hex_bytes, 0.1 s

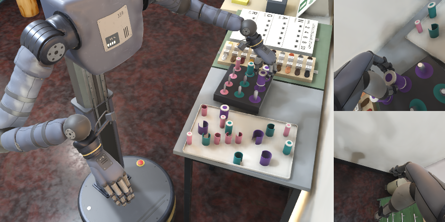R -174 952 617, 0 100 0, 74 0 -67, 96, tips 15 -12 123, 21 106 124, 4 106 125, -13 107 122, -28 104 102. L 396 1101 1279, -1 100 -2, -85 1 52, 30, tips 14 -23 125, 24 -67 126, 6 -67 125, -10 -42 56, -22 -42 51. Base. Camera 1234, -2 72 69, 100 3 0

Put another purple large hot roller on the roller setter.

8008008008008008000008008008008008008008008008008008008008008008007FB7FE866800800800D88800800800800800800800800800800800800800800800800800800
